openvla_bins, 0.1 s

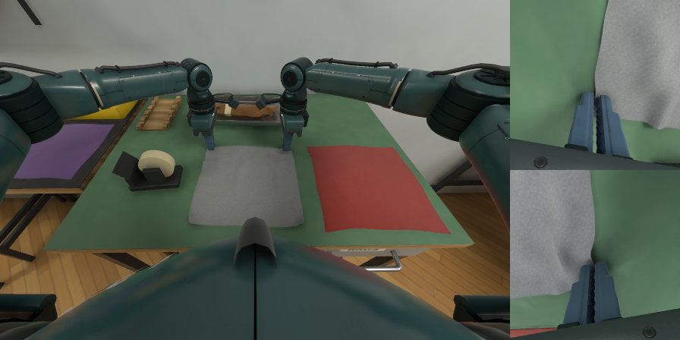R 98 -75 571, 0 70 72, -1 -72 70, 3. L -139 -80 581, 0 69 72, 0 72 -69, 5. Base. Head 0 50. Camera 1226, 0 -64 -76

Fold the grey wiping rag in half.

128 127 127 128 128 128 0 128 128 127 129 127 129 36 128 128 128 128 128
